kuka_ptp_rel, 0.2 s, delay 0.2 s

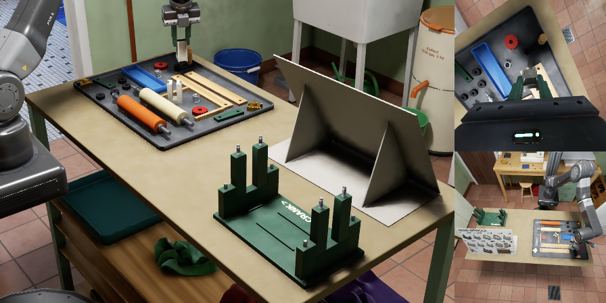R joints -19 54 53 10 66 -53, 711 193 132, 8 19 -98, 93 -37 0, 29. Torso joints 499. Base. Camera -298 -1465 890, 50 70 -51, 81 -59 -1

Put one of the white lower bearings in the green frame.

PTP_REL {A1 3.53, A2 -3.51, A3 4.79, A4 -0.08, A5 -1.11, A6 0.20}
GRIP(19.0)
